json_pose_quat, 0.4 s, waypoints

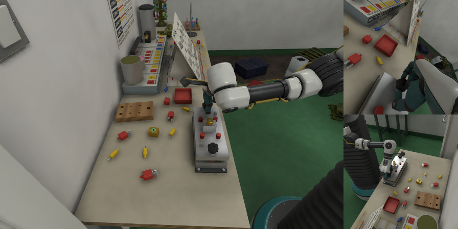R 402 -490 81, 2 0 -100, -40 -92 0, 18, tips 16 23 107, 17 68 108, 6 44 74, -10 40 66, -21 39 60. Base. Camera 696 -2 550, -22 -71 -67, -94 33 -4
{"arm": {"position": [0.402, -0.490, 0.081], "rotation": [0.001, -0.979, 0.205, -0.008], "gripper": 0.018, "thumb": [0.016, 0.023, 0.107], "index": [0.017, 0.068, 0.108], "middle": [0.006, 0.044, 0.074], "ring": [-0.010, 0.040, 0.066], "little": [-0.021, 0.039, 0.060]}, "base": [0.000, 0.000, 0.000]}

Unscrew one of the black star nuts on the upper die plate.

{"arm": {"position": [0.402, -0.491, 0.082], "rotation": [-0.001, -0.998, -0.063, -0.001], "gripper": 0.001, "thumb": [0.018, 0.035, 0.103], "index": [0.019, 0.056, 0.102], "middle": [0.006, 0.044, 0.070], "ring": [-0.010, 0.040, 0.063], "little": [-0.020, 0.039, 0.057]}, "base": [0.000, 0.000, -0.001]}
